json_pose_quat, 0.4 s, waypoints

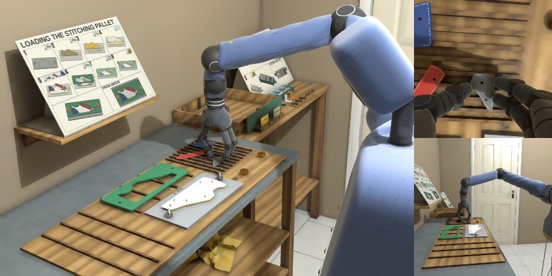R 776 -524 43, -1 1 -100, -100 1 1, 33, tips 0 -29 177, 15 27 178, -15 27 178. Base. Camera -132 906 826, 51 -77 -39, -84 -54 -3
{"arm": {"position": [0.776, -0.524, 0.043], "rotation": [0.000, -0.704, 0.710, 0.004], "gripper": 0.033, "thumb": [0.000, -0.029, 0.177], "index": [0.015, 0.027, 0.178], "middle": [-0.015, 0.027, 0.178]}, "base": [0.000, 0.000, 0.000]}

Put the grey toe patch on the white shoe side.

{"arm": {"position": [0.776, -0.524, 0.037], "rotation": [0.001, -0.704, 0.710, 0.004], "gripper": 0.021, "thumb": [0.000, -0.022, 0.177], "index": [0.015, 0.021, 0.178], "middle": [-0.015, 0.021, 0.178]}}
